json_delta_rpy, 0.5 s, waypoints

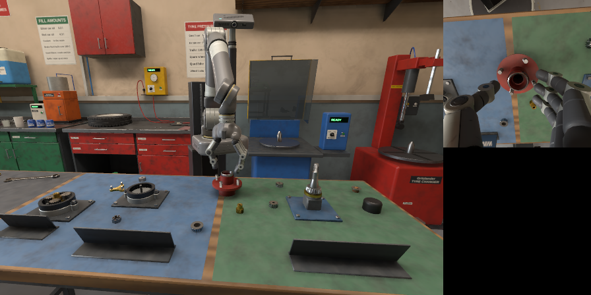R 415 -72 974, 0 0 -100, 53 85 0, 70, tips 0 -47 176, 30 46 178, 0 46 178, -30 46 178. Base. Camera 1141 -370 1261, -90 34 -26, 36 93 -1

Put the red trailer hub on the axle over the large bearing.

{"arm": {"position": {"x": 1.5, "y": 0.7, "z": -36.7}, "rotation": {"roll": 0.0, "pitch": -0.1, "yaw": 0.0}, "thumb": {"thumb_x": 0.0, "thumb_y": -0.4, "thumb_z": 0.0}, "index": {"index_x": 0.0, "index_y": 0.1, "index_z": 0.2}, "middle": {"middle_x": 0.0, "middle_y": 0.1, "middle_z": 0.2}, "ring": {"ring_x": 0.0, "ring_y": -0.2, "ring_z": 0.1}}, "base": {"forward": 0.1, "left": 0.0, "turn_left": 0.0}}
